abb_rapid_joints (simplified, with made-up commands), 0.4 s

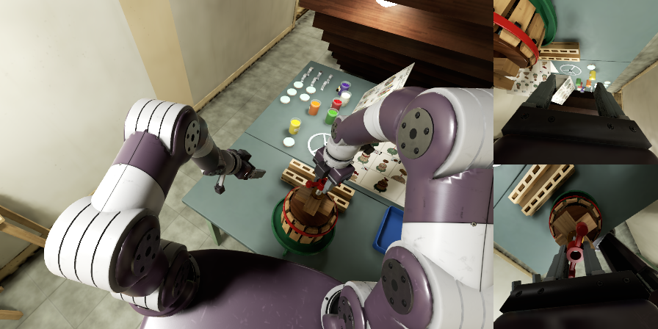R joints -9 9 29 106 -1 37 -120, 395 -140 366, -1 -1 -100, -77 -63 1, 29. L joints -3 1 71 89 -56 -28 25, 466 80 295, 52 -42 -74, 62 79 -1, 74. Torso joints 885. Base. Camera 13 14 969, 56 11 -82, 19 -98 0
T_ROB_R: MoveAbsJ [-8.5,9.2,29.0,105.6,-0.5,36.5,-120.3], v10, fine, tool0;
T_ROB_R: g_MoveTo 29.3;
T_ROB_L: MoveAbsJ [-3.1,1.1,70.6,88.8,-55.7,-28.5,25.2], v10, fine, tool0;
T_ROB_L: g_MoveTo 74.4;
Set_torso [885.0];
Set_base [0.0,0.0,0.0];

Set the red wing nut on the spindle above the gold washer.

T_ROB_R: MoveAbsJ [-8.6,9.5,29.2,105.6,-0.4,36.1,-120.3], v10, fine, tool0;
T_ROB_R: g_MoveTo 19.2;
T_ROB_L: MoveAbsJ [-3.1,1.2,70.5,88.8,-55.7,-28.5,25.3], v10, fine, tool0;
